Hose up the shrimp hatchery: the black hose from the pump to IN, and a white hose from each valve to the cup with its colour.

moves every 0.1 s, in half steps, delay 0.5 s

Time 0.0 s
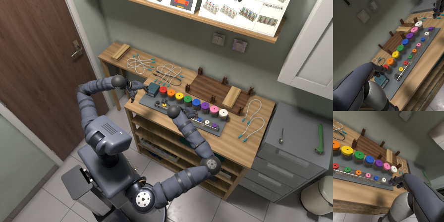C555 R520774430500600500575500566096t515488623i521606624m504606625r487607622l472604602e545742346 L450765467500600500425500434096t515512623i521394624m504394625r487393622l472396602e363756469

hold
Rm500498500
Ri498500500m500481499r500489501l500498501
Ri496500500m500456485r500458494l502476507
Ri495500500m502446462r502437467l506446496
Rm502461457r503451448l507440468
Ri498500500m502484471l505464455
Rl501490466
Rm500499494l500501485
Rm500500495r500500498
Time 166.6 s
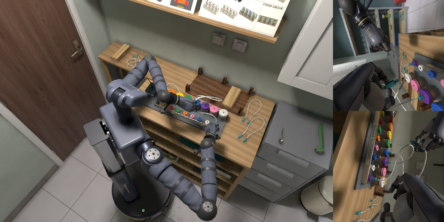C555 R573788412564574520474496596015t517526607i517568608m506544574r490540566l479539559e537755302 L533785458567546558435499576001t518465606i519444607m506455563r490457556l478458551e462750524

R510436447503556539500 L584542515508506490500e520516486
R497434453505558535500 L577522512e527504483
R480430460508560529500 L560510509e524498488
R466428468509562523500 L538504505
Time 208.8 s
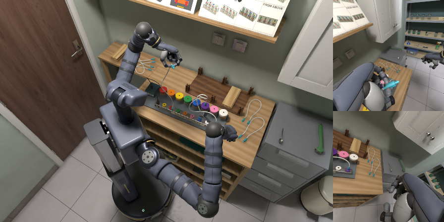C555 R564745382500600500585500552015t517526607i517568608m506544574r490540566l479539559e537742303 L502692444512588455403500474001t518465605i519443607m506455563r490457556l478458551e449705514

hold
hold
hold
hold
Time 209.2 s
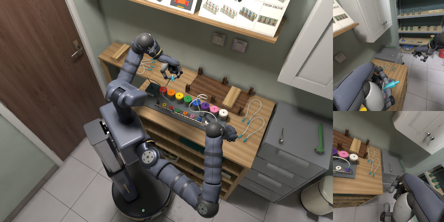C555 R564745382500600500585500552015t517526607i517568608m506544574r490540566l479539559e537742303 L502697435508591458402500480001t518465605i519443607m506455563r490457556l478458551e454704511

hold
hold
hold
Lt504484491i503516490r500499500
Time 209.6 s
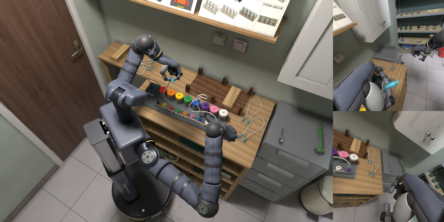C555 R564745382500600500585500552015t517526607i517568608m506544574r490540566l479539559e537742303 L501697435508590458402500480001t518465605i519443607m506455563r490457556l478458551e454704511

hold
hold
hold
hold
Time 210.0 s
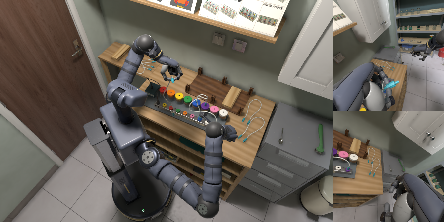C555 R564745382500600500585500552015t517526607i517568608m506544574r490540566l479539559e537742303 L501697435508590458402500480001t518465605i519443607m506455563r490457556l478458551e454704511

hold
hold
hold
hold
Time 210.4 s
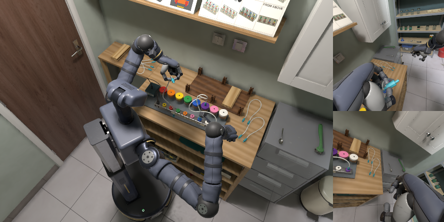C555 R564745382500600500585500552015t517526607i517568608m506544574r490540566l479539559e537742303 L502697435508590458402500480001t520465606i519443607m506455563r490457556l478458551e454704511

hold
hold
hold
hold
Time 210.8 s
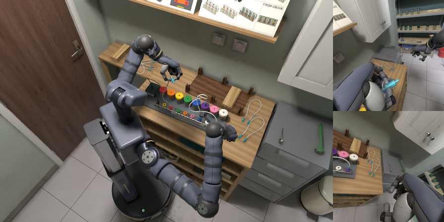C555 R564745382500600500585500552015t517526607i517568608m506544574r490540566l479539559e537742303 L502697435508590458402500480001t520465606i519443607m506455563r490457556l478458551e454704511

hold
hold
hold
hold
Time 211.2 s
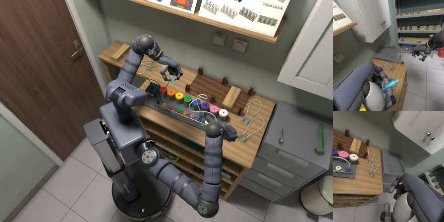C555 R564745382500600500585500552015t517526607i517568608m506544574r490540566l479539559e537742303 L502697435508590458402500480001t520465606i519443607m506455563r490457556l478458551e454704511

hold
hold
hold
hold
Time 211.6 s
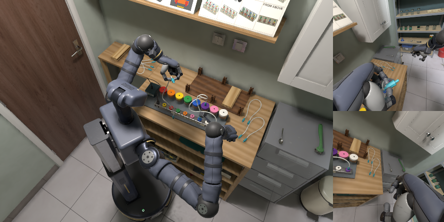C555 R564745382500600500585500552015t517526607i517568608m506544574r490540566l479539559e537742303 L502697435508590458402500480001t520465606i519443607m506455563r490457556l478458551e454704511

Lt501484491
hold
hold
hold
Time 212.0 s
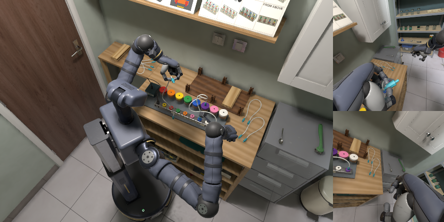C555 R564745382500600500585500552015t517526607i517568608m506544574r490540566l479539559e537742303 L502697435508590458402500480001t520465606i519443607m506455563r490457556l478458551e454704511

hold
R507510517496494498500t500502500
R517520535495488496500t501504498i501496498r500500499
R526532555491482494500t500502500i500497500r500500501
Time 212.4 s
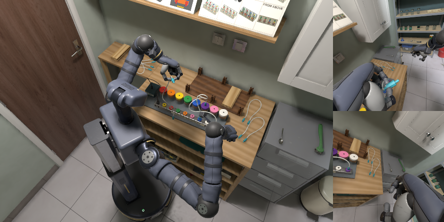C555 R564745382500600500585500552015t517526607i517568608m506544574r490540566l479539559e537742303 L502697435508590458402500480001t519465606i519443607m506455563r490457556l478458551e454704511

R532542568487476492500t501504498i501495498m500500499r500500499l500500499
R537552584485470489500t500500501i500500501m500500501r500500501l500499500
R542558595485466486500t500503499i500496499m500500499r500500499l500500499 L500500500
R535564600484460480500t500498501i500501501m500500501r500500501l501500501
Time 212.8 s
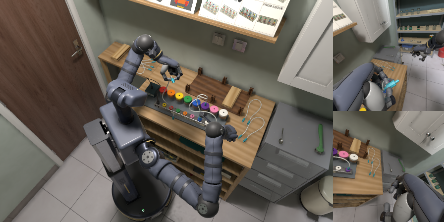C555 R565746384501600498584500555014t517527607i517568608m506544574r490540566l479539559e539741305 L501697435508590458402500480001t519465606i519443607m506455563r490457556l478458551e454704511

R524570601481454477500i500501501
R506570596483448473500t500498501
R488568588484446470500e521516544
R472566575487444468500
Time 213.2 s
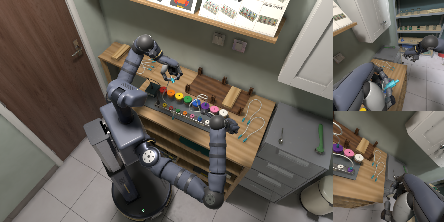C555 R573755400509599490572501569009t518530606i518564607m506543574r490540566l478539559e547742317 L502697435508590458402500480001t519465606i519443607m506455563r490457556l478458551e454704511

R462562568490444465500
R453560559495442465500
R448560555498442465500
R444558549500444466500
